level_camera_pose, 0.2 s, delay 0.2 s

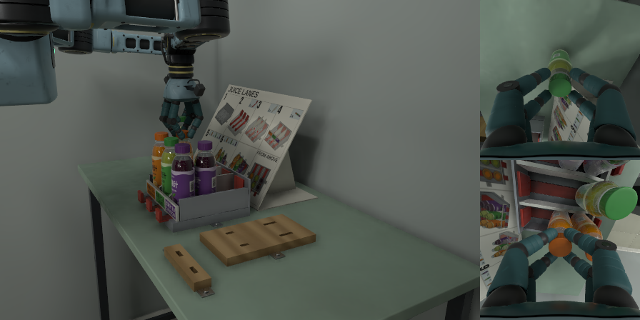R -140 216 1018, 0 100 1, -77 1 -64, 8, tips 19 -11 131, 19 13 131, -19 11 131, -19 -11 131. L -191 237 1354, 0 100 0, 78 0 62, 25, tips 19 21 131, 19 -20 131, -19 -20 131, -19 21 131. Base. Camera 397, 0 27 96, 100 -1 0
R465554504500600501423501436008t500500500i500500500m500500500r500500500 L452559588500600500578500562025t500500500i500500500m500500500r500500500 B500500500

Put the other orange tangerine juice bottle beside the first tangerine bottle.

R465554504500600501423500436015t500494500i500504500m500506500r500494500 L452559589500600500578500562014t500495499i500506500m500505499r500496500
